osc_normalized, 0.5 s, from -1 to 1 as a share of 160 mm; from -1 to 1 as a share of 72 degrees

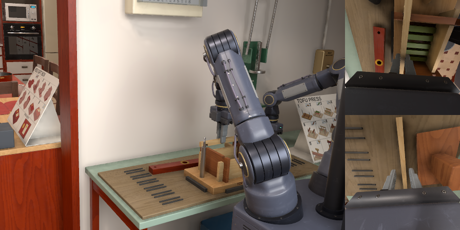R 523 -316 852, 0 0 -100, 100 9 0, 32. L 469 2 952, 0 0 -100, -100 1 0, 11. Base. Camera -591 919 1402, 81 -53 -25, -53 -84 5

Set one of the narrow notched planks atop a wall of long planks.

[0.000, 0.000, 0.000, 0.000, 0.000, 0.000, 0.42, 0.001, -0.005, -0.070, 0.000, 0.000, 0.000, 1.00, 0.000, 0.000, 0.000]
